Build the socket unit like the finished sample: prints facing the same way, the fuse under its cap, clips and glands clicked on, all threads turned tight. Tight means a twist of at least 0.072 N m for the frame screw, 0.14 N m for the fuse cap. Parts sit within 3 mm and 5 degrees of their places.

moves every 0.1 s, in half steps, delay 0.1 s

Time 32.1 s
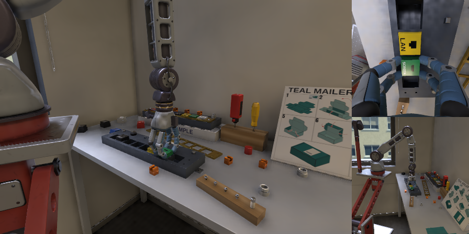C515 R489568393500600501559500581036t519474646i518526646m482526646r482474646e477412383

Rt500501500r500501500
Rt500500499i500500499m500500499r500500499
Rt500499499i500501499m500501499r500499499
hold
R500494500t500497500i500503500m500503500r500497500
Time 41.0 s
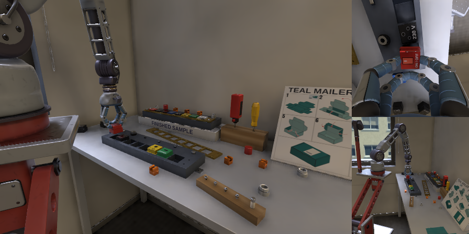C515 R425558442500600501433501425032t519476645i518524646m482504641r482495641e421406411

R498516496500488500500i499442454
R500510500i499442454
Ri499442453
R500500500500500500500i499442453
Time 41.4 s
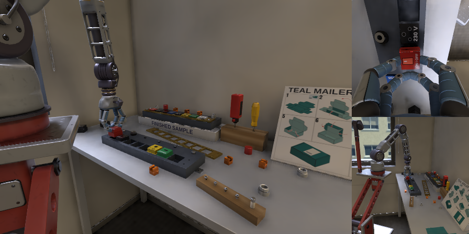C515 R425560441500600501440501420032t518476645i518524646m482504641r482495641e421408413

Ri499442453
Ri499442453
Ri499442453
Ri499442453
Ri498442453
Ri498442453
Ri498442453
Ri498442453
R503502499500502500500i498442453
R504504501i498442453
R503506499499502502500i498442453
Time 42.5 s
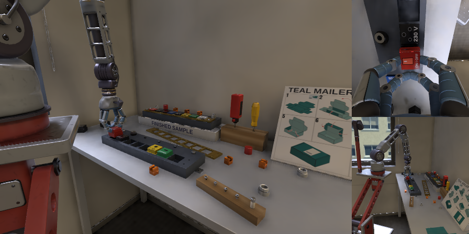C515 R425561441500600501439501421032t518476645i518524646m482504641r482495641e421408413

R500508500i498442453
R500510500i498442453
R500510500i498442453
R500510500i498442453
